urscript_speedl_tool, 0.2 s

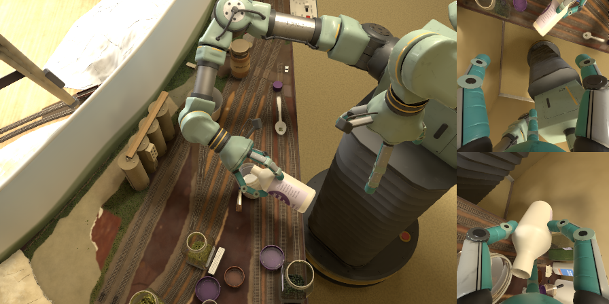R 80 938 428, 80 37 -47, -28 -47 -84, 58, tips 0 -36 146, 31 17 146, -35 20 146. L 253 673 367, 0 100 0, -69 0 73, 142, tips 0 82 147, 71 -41 147, -71 -41 147. Camera 2031, -3 88 48, 100 3 0

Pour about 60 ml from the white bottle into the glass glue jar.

speedl(in_tool([0.007, 0.004, -0.002, -0.07, 0.15, 0.03]), a=5) # right
rq_move(177) # right
set_thumb([0.000, 0.000, 0.000]) # right
set_index([0.000, 0.000, 0.000]) # right
set_middle([0.000, 0.000, 0.000]) # right
speedl(in_tool([0.000, 0.000, 0.000, 0.00, 0.00, 0.00]), a=5) # left
rq_move(0) # left
set_thumb([0.000, 0.000, 0.000]) # left
set_index([0.000, 0.000, 0.000]) # left
set_middle([0.000, 0.000, 0.000]) # left
